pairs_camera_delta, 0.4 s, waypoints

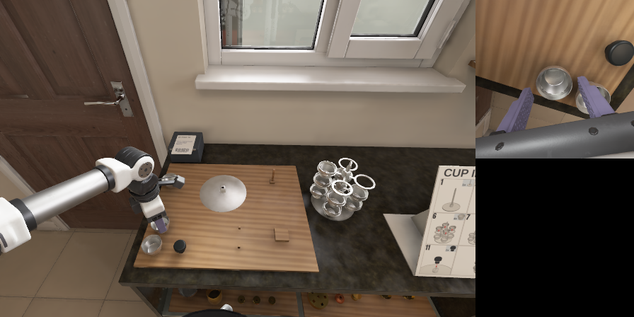R -231 175 657, -1 73 69, 53 59 -61, 64. Base. Head -15 43. Camera 640, 0 -73 -68

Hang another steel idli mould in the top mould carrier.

position x=+0 y=+11 z=+11 grip=-20 | base forward=+0 left=+0 turn_left=+0.0
